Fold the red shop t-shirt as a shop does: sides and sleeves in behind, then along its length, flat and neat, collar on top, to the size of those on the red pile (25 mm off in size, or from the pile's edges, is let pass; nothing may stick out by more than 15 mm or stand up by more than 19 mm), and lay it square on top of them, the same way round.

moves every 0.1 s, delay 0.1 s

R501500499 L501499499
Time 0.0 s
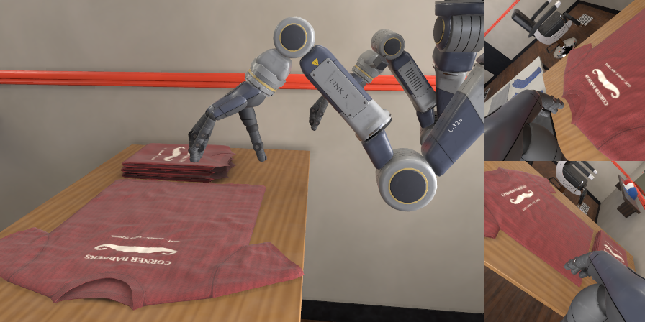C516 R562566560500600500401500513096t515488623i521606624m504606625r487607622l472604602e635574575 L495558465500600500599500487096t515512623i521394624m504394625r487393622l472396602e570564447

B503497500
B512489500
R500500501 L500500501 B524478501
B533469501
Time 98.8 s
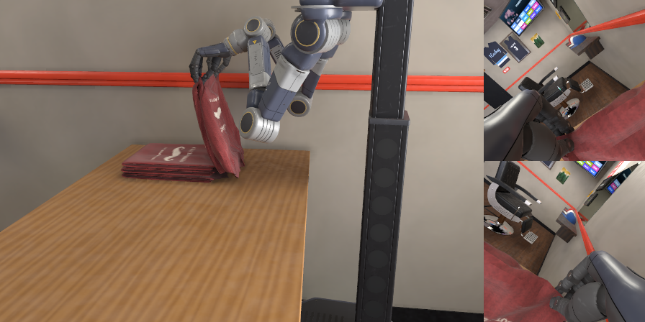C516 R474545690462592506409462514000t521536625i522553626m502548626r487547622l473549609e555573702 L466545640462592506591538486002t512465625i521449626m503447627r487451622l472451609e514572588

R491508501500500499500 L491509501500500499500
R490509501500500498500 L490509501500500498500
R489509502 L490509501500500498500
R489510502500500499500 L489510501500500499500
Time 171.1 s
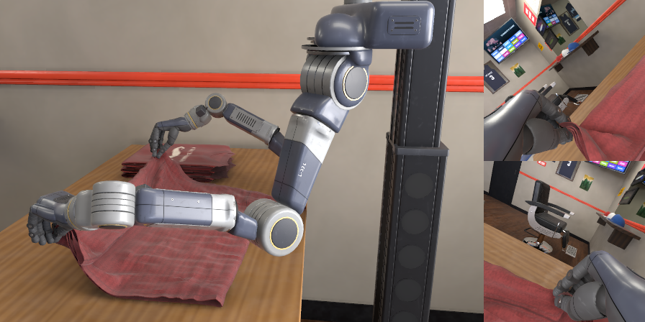C516 R434600613461589477408463511000t515541625i523551626m502549625r488547622l473549609e544598603 L411600464458585533567553448000t515453624i523443627m504453625r488453622l473451610e514592461

R489514502500500501500 L489514502500499501500
R489514503 L489514502
R489514503 L489514502501499500500
R489513502 L490513502501499500500
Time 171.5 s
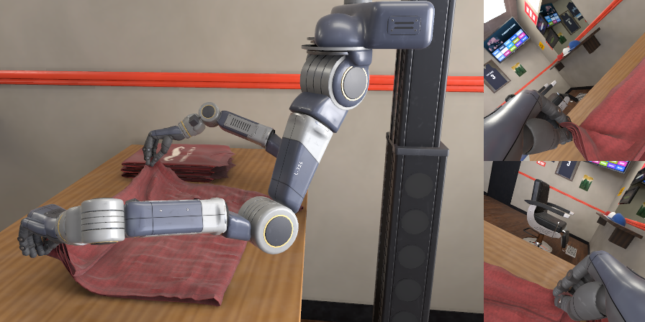C516 R429606614460589477408462511000t515541625i523551626m502549625r488547622l473548609e542598604 L406606465457584533567554449000t515453624i523443627m504453625r488453622l473451610e512591461

R490512502 L490512501500499501500
R491512502501500501500 L490511502
R490511502 L490510502500499501500
R490510502500501501500 L491510502
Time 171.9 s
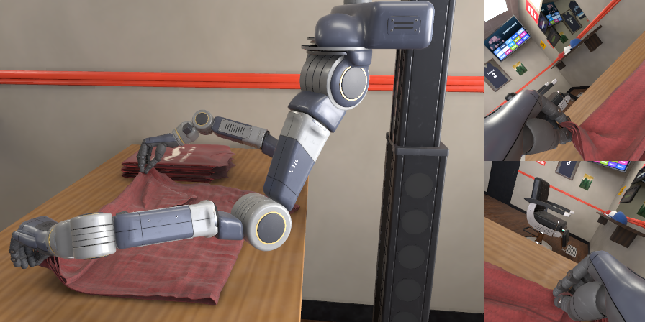C516 R424612614460589477408461511000t515541625i523551626m502549625r488547622l473548609e540597605 L400612465456584533567554450000t515453624i523443627m504453625r488453622l473451610e509589461

R491509502 L491509502
R492508502500500501500 L491507501500499501500
R492507502 L492507501
R492507502500500501500 L493507502
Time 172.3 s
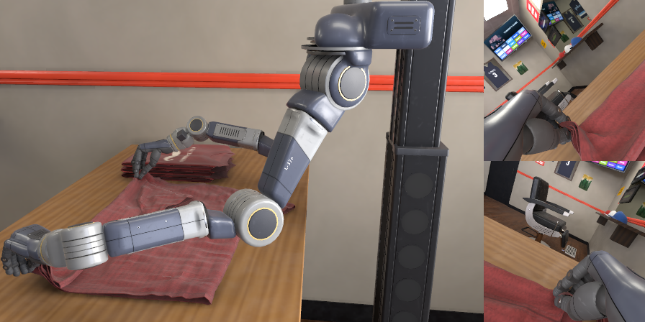C516 R419616615459588477409461511000t515541625i523551626m502549625r488547622l473548609e537596606 L396616466455583532567555451000t515453624i523443627m504453625r488453622l473451610e505587462

R493505501 L493505501501499501500
R494505501 L494505501
R495504501 L495504501
R498502501 L497501501
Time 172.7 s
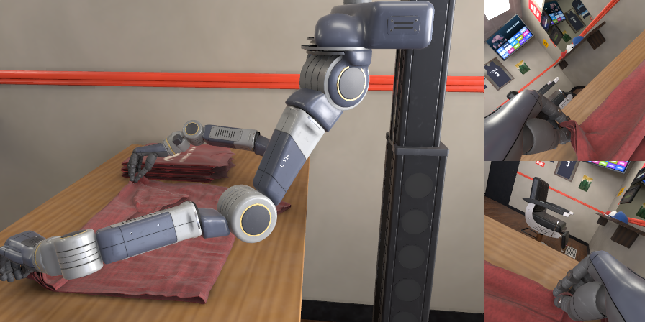C516 R415619615458588477409460511000t515541625i523551626m502549625r488547622l473548609e535594607 L393619466455583533567556452000t515453624i523443627m504453625r488453622l473451610e502585462

R500500501
hold
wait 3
R500499500 L501499499
L500499499
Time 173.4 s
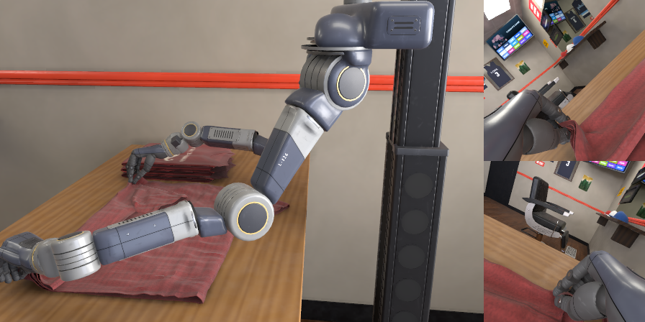C516 R415620616458588477409460511000t515541625i523551626m502549625r488547622l473548609e535594607 L392620466455583533567556452000t515453624i523443627m504453625r488453622l473451610e502585462

hold
hold
hold
R500500500t505536481i495477489m503490495l500501500 L501499499t505464480
Rt504524488i497487494m503496497r500504500l499505501 Lt504477489i497517493m500501498r499494501l499495500
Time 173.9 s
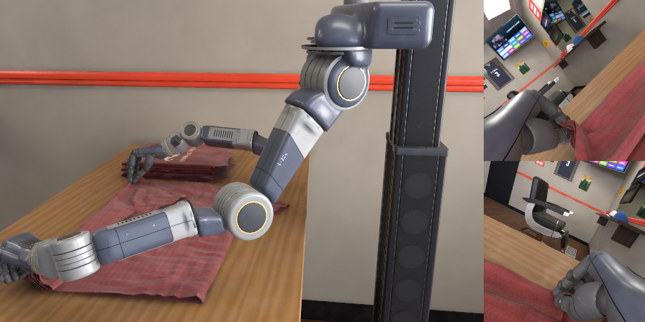C516 R415620616458588477409460511000t515541625i523551626m502550625r488547622l473549609e534594607 L392620466455583533567556452000t514453624i523443627m504453625r488453622l473451610e502584462

R499499500500500501500t501501497i499505499m502510500r499515501l497516501 L500499498t501503498i498500497m500487500r499486501l498487501
R498499500t500483500i499518500m501520500r499522501l499522500 L499500498t501521501i498487500m499476503r499478500l499475500
R498500501t500479500i499518500m501517499r500517500l500516499 L499500498t501524500i498486498m500483501r500484500l500484500
R498500501t500480501i498517499m501514499r501508499 L500500498t501524500i499487499m500488500r501492499l501493499
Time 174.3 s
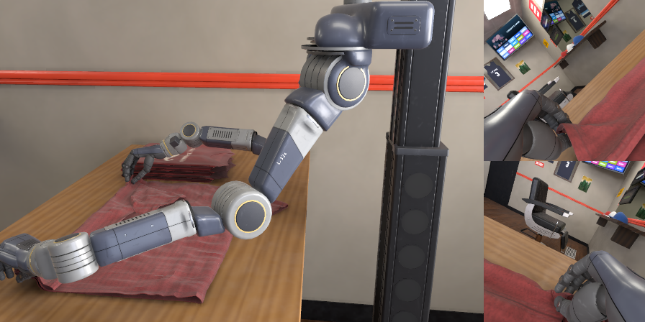C516 R413620616458588477409459511021t515529624i522565626m503566625r487567622l471569610e534594607 L391620465454583533567556452020t515468625i521433626m503433626r487433622l471430610e501583461

R499500500t500492500i499507499m501505500r501505499l501505499 L500500498t500510500i500496499r501495500l501496499
R499500500t500499501i500502500 L500499498
R498500500 L499499498t499500500
R498499500t500501500i500499500 L499500498m500499500
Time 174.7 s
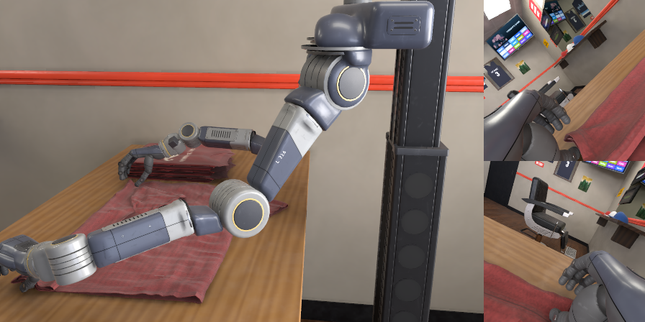C516 R412620616458588477409459511034t515522625i521572625m504571625r488571621l472574609e533593608 L390620464454583533567556452034t515478624i521429625m504430625r488429622l472427609e500582460

R499500501 L500500498
R500500501
L501499500
hold
hold
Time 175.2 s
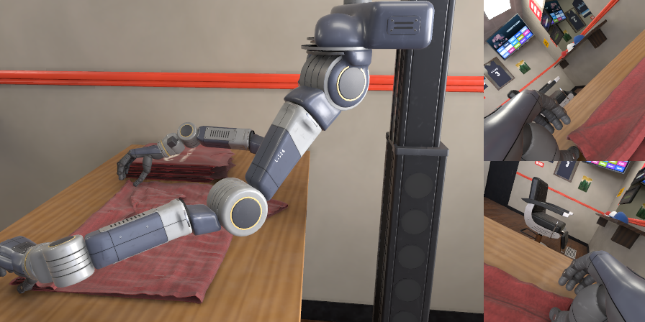C516 R412620616458588477409459511034t515523624i521571625m504571625r488572621l472574609e532593608 L390620463454583533567556452033t515477624i521429625m504429625r488428622l472426609e499582460

R501491500t500495500i500504500m500504500r500504500l500504500 L500498491t500505500i500496500m500496500r500496500l500496500
R501482500501500499500 L499494483499499500500
R502474499502501498500 L501485483498497497500t500506501
R504471496503502496500t500499500e495496505 L504476488497496494500t500502500
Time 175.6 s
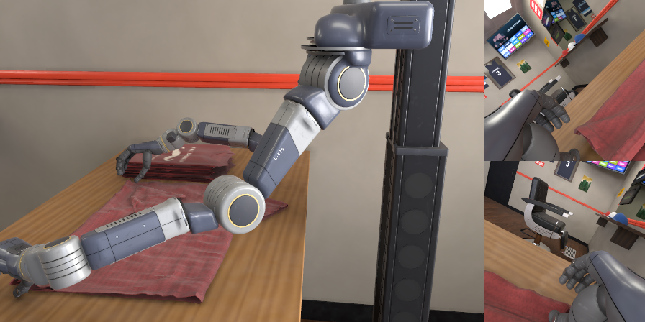C516 R412614616459589479409460511042t515518624i521575625m504575625r488575621l472577609e531593608 L389618458455584531570554453042t515482624i521425625m504425625r488425622l472423609e498580458

R507469494505502494500 L507466494496494493500e511506493
R510469494505502492500 L511461497495492492500t500499500
R514469492505501492500 L514461500495491490500t500499500
R517469491505501492500 L516464501496491489500
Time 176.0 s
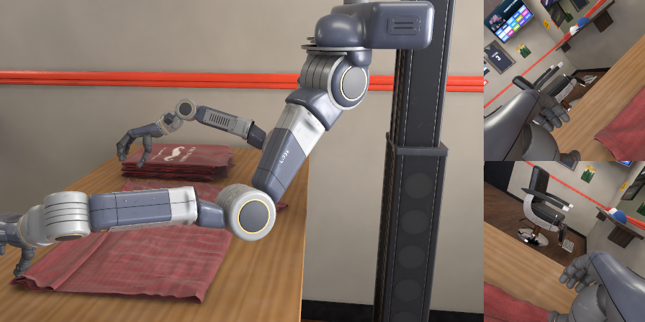C516 R416600613468594486405469512042t515518624i521575625m504575625r488575621l472578609e529591610 L394603456464591520581541457042t515482624i521425625m504425625r488425622l472423609e503583455

R520470489505501491500 L519466501496491489500
R522471488505501491500 L522467502496490489500
R525473488505501492500 L525470504496490490500
R527476488505501492500 L526473506497491490500
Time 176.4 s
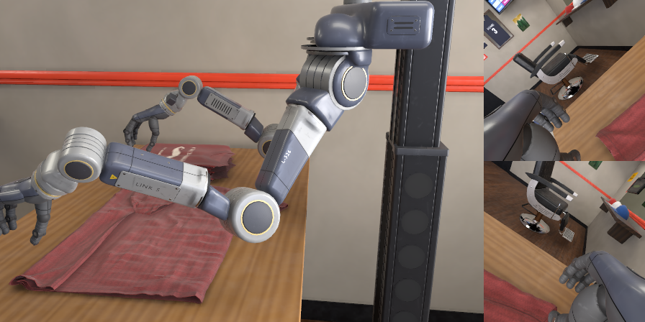C516 R426588608480598494403481512042t515518624i521575625m504575625r488575621l472578609e525588611 L403589456477597509591525468042t515482624i521425625m504425625r488425622l472423609e505583453

R527479488504501493500 L526477507497493490500
R525483489503501494500 L525480507497493491500
R523487490503500494500 L522485507497494493500
R519490492503500495500 L518489507498496494500
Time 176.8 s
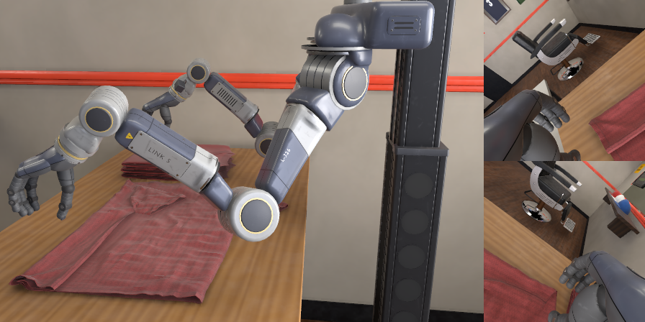C516 R438580603490599501401490513042t515518624i521575625m504575625r488575621l472578609e523587611 L415580459489599502597511478042t515482624i521425625m504425625r488425622l472423609e504582453

R511494496 L511494505
L504498502500499499500
hold
hold
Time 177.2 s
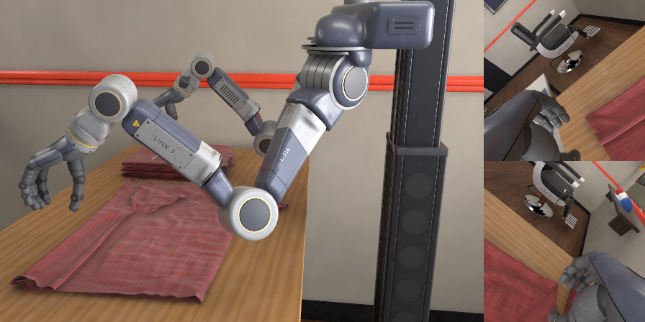C516 R440579603491600502401491513042t515518624i521575625m504575625r488575621l472578609e522586611 L417579460491600502598509480042t515482624i521425625m504425625r488425622l472423609e504582453

B499500500
B491500500
R502499500 B476500500
B461500500
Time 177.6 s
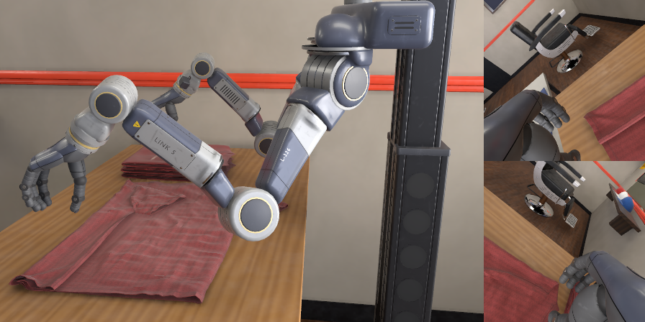C516 R443580602492600502401492513042t515518624i521575625m504575625r488575621l472578609e527587611 L420580459492600502598508480042t515482624i521425625m504425625r488425622l472423609e508582452

B452500500
B450500500
B455500500
L496502502 B468500500
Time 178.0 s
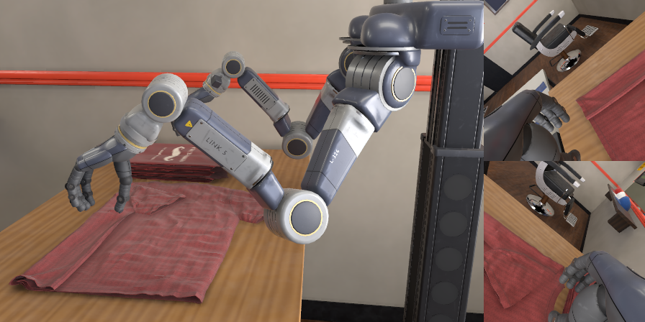C516 R467578599491600502401490513042t515518624i521575625m504575625r488575621l472578609e548587607 L444578455491600502597509480042t515482624i521425625m504425625r488425622l472423609e529582449

B485500500
hold
hold
hold
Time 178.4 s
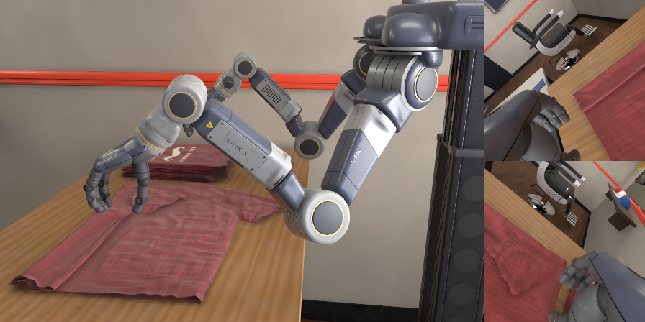C516 R468580598492600502401492513042t515518624i521575625m504575625r488575621l472578609e551586607 L445580455492600502598508480042t515482624i521425625m504425625r488425622l472423609e532582448

hold
hold
hold
hold
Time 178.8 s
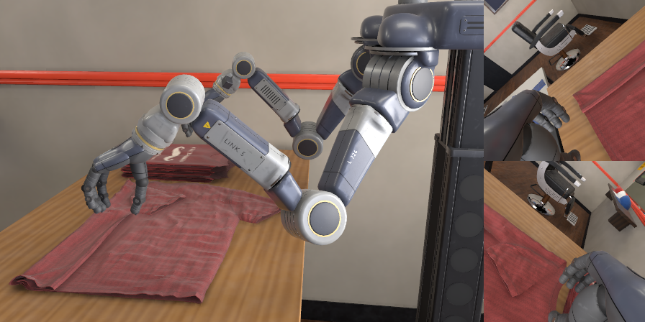C516 R469579598491600502401491513042t515518624i521575625m504575625r488575621l472578609e551587607 L446579455491600502598509480042t515482624i521425625m504425625r488425622l472423609e532582448

hold
hold
hold
R502496500e500496500 L502495500e499496500
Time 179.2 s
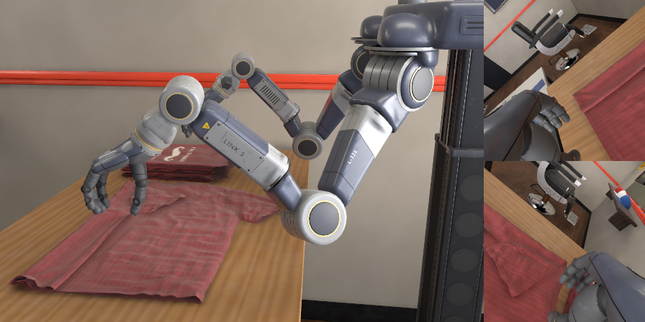C516 R469579598491600502401491513042t515518624i521575625m504575625r488575621l472578609e551586607 L446579455492600502598509480042t515482624i521425625m504425625r488425622l472423609e532582448

R502489500e500489500 L502488500e499489500
R501481501e499482500 L501481500e499482500
R501478501e498478500 L501478500e499479500
R501479500e499479500 L501479501e499479500
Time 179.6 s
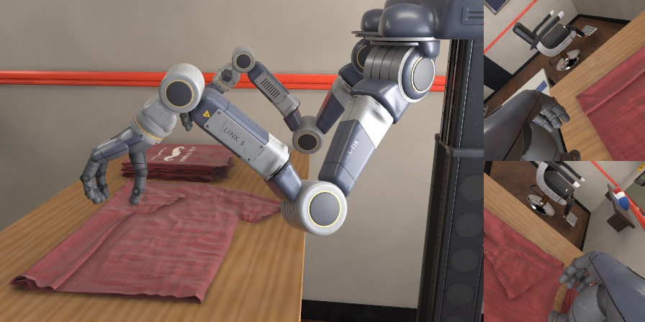C516 R469571598491600502401491513042t515518624i521575625m504575625r488575621l472578609e551580607 L446571455491600502598509480042t515482624i521425625m504425625r488425622l472423609e532575448

R501484500e501483500 L501484501e500483501
R501492500e501491500 L501492500e500491501
hold
hold
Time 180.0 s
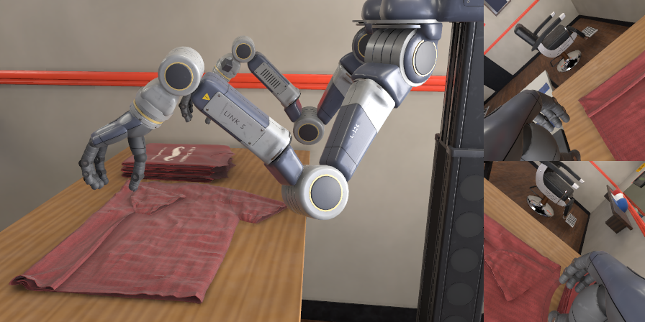C516 R469568598491600502401491513042t515518624i521575625m504575625r488575621l472578609e551575607 L446568455491600502598509480042t515482624i521425625m504425625r488425622l472423609e532571448

hold
hold
R513499495t500502500i500498500m500498500r500499500l500498500 L508500501t500498500i500502500m500502500r500501500l500501500
R525500490500500499500t500506500 L515502501500499499500t500494500i500503500
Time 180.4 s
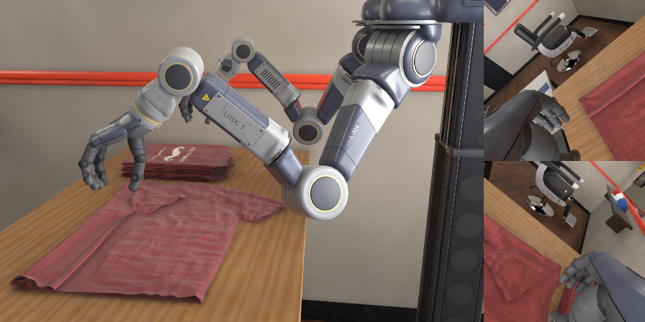C516 R471568597491600502401491513041t515519624i521575625m504575625r488575621l472577609e552576606 L447568455491600502598509480041t515481624i521425625m504425625r488425622l472423609e533571448

R533502486t500501500 L519505500t500499500i500501500m501500500
R538505484500500498500 L521507500500499499500m501500500
R541508482499500498500t500498500 L523510501500498498500t500502500
R542511481499500498500 L524513501499498498500
